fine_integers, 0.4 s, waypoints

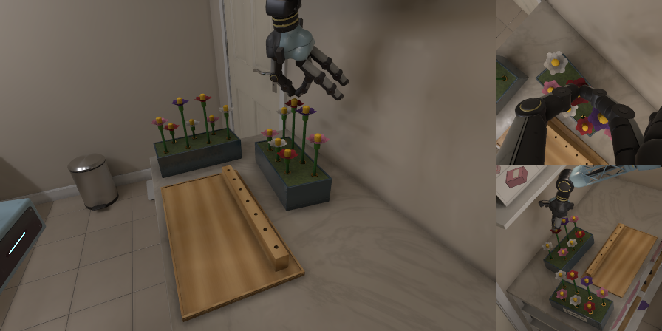R 797 450 275, 25 28 -93, 78 -63 2, 0, tips 0 -12 176, 30 124 157, 0 9 178, -30 125 157. Camera 543 -266 479, 13 85 -51, 98 -18 -5
79653,44954,27538,-26554,-12785,-5374,0,0,-1207,17613,3034,12446,15674,0,853,17827,-3034,12474,15672

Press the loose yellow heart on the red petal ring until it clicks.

79645,44786,26289,-26553,-12786,-5362,0,0,-997,17504,3034,11457,16525,0,269,17629,-3034,11473,16489
